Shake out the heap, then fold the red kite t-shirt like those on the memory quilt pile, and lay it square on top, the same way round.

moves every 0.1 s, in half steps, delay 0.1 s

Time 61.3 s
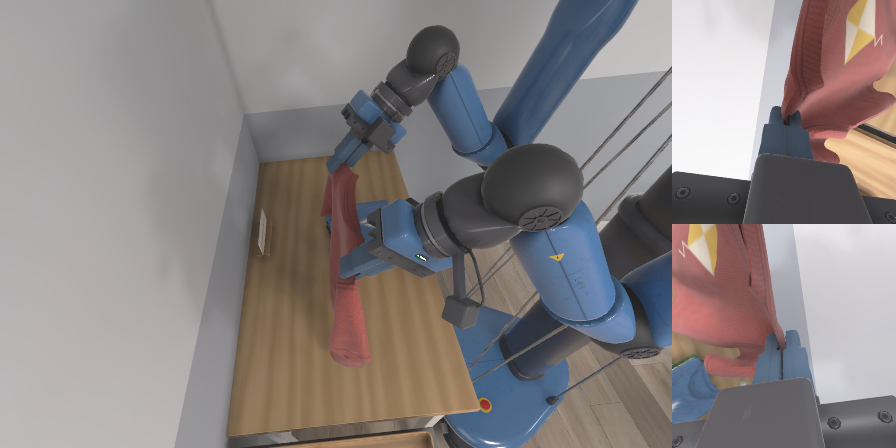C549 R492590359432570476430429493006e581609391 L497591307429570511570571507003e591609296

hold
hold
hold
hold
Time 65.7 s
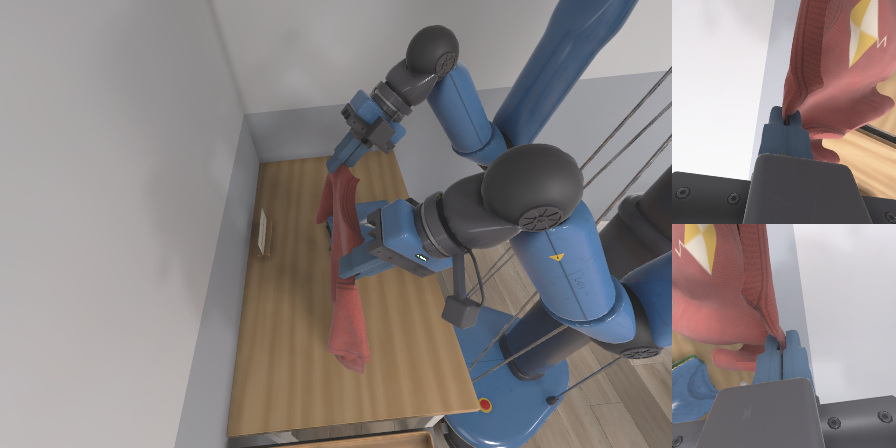C549 R492590359432570476430429493006e581609392 L497591307429570511570571507003e591609296

hold
hold
hold
hold
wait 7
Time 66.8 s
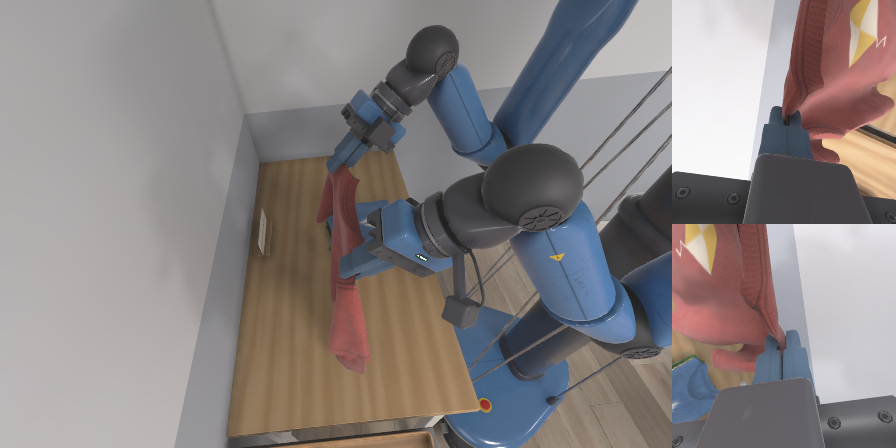C549 R492590359432570476430429493006e581609392 L497591307429570511570571507003e591609296

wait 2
R466418498498500526500 L468416495498500526500
R440348498494500546500 L441346492496498546500
R456388498496500534500 L457386492496498534500
R474472498498500510500 L474472498500500510500
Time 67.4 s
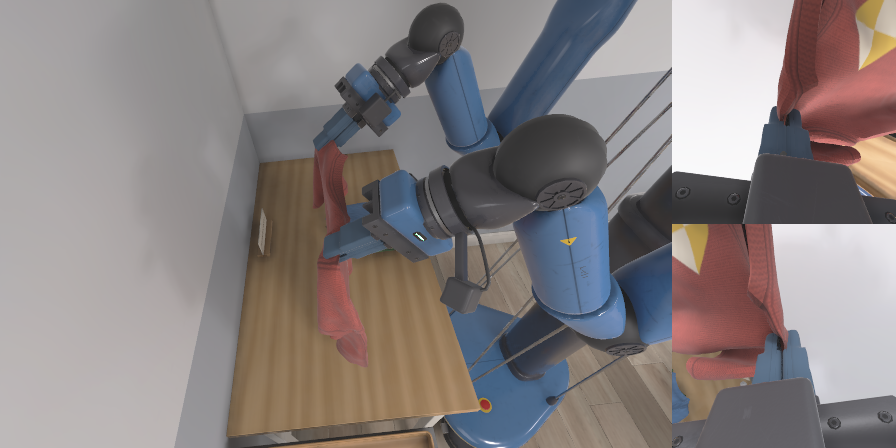C549 R485574358422557475443418495006e573607389 L491574306418557510557582506003e583607296

R446556495502500486500 L446556495502500486500
R404614491503500470500 L404614489503500470500
R390632491502500464500 L390632489504500466500
R426588493502500476500 L426588491502500476500
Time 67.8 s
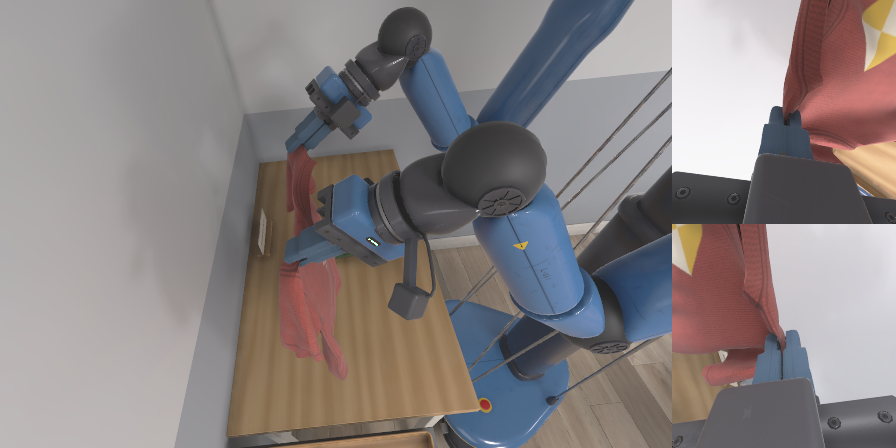C549 R472582357425562475438422494006e567604388 L478581305422562510563578506003e577604296

R482522499501500494500 L482522497499500494500
R554440505499500516500 L554440505497500516500
R612376511496500532500 L612376511496500532500
R628360512496500536500 L630360512498500536500
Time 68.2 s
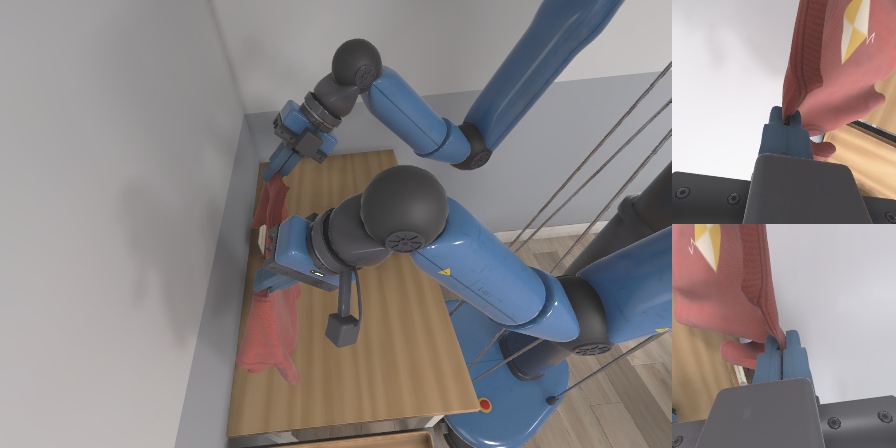C549 R465588356429566475433426493006e565603388 L471588304426566510567574506003e575603295

R582412508498500524500 L584412509498500524500
R514484500499500506500 L514484502499500504500
R434566493501500482500 L432566494501500482500
R380626489504500466500 L380626487504500468500
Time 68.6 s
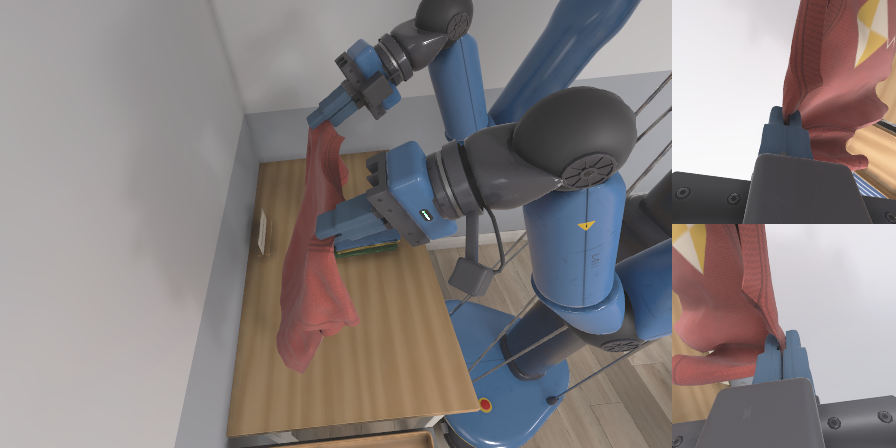C549 R485569358418552474448415495006e572606388 L490569306415552509553585505003e581606296

R376638489504500464500 L376638487504500464500
R430584494502500478500 L430584492502500478500
R494512501501500496500 L494512499501500496500
R566432507499500516500 L566432507499500518500
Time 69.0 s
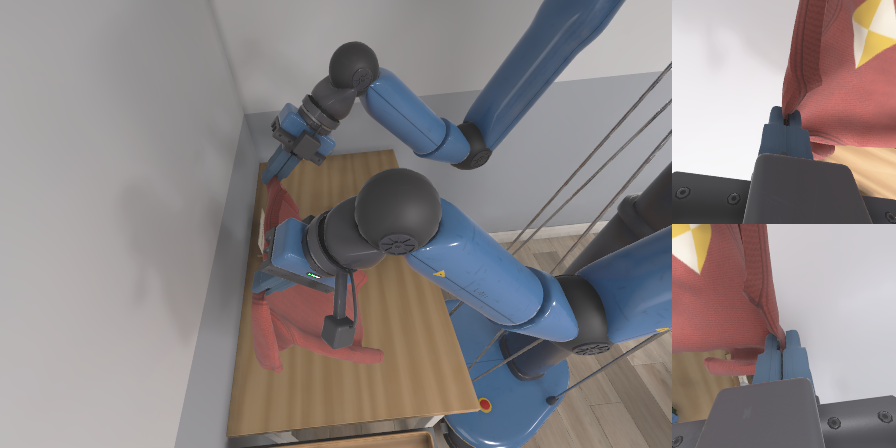C549 R461594356432570476430429493006e563602388 L466594303429570511570571507003e572602295

R614374510496500532500 L616374512496500532500
R622364511496500536500 L622364511496500536500
R574416509498500524500 L572416506498500522500
R508486501499500504500 L508486501501500504500
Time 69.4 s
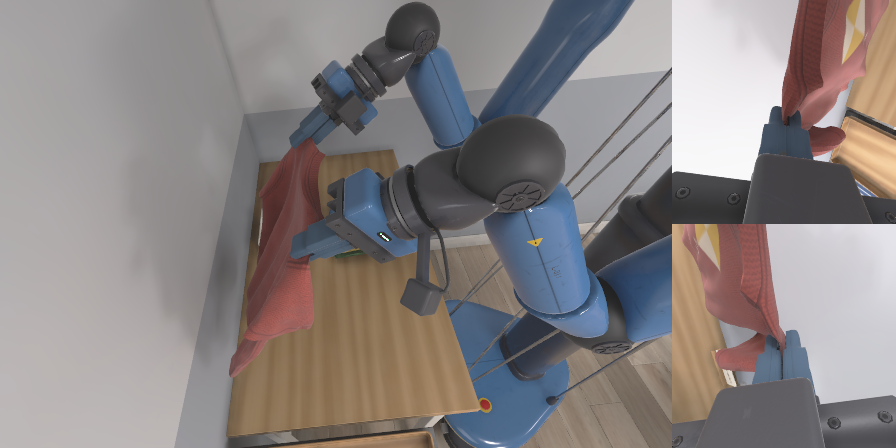C549 R481572358420555474445417495006e570606388 L486572305417555509555583505003e580605296

R434564493501500482500 L434564495503500484500
R386622488504500468500 L386622488502500468500
R382636490504500464500 L382634488502500464500
R430584494502500478500 L432582492502500478500
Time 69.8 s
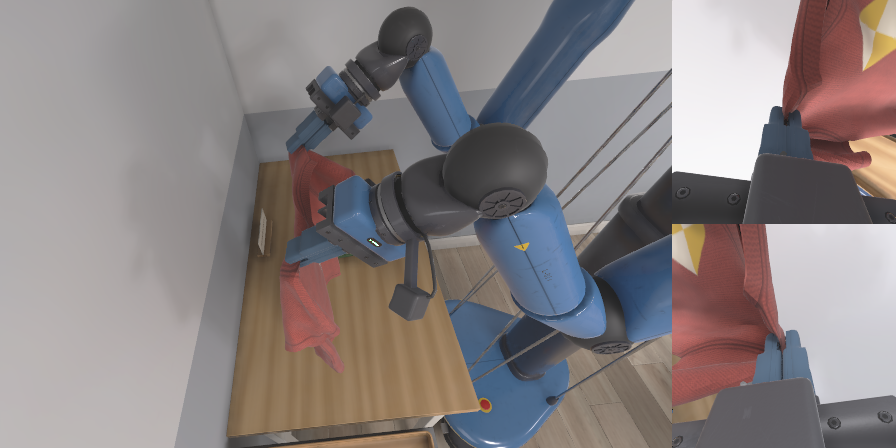C549 R472582357426562475437422494006e567604388 L477582305422562510563578506003e577604296

R484524499 L484524497
R512494502500500500500 L510496502
hold
hold
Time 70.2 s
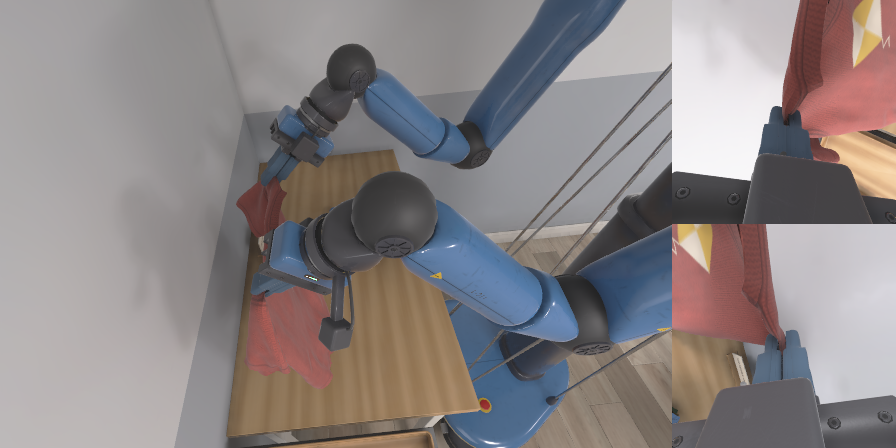C549 R462593356432570476430429493006e563602388 L468593304429569511570571507003e573602295

hold
L492504499500500498500
hold
R500500500
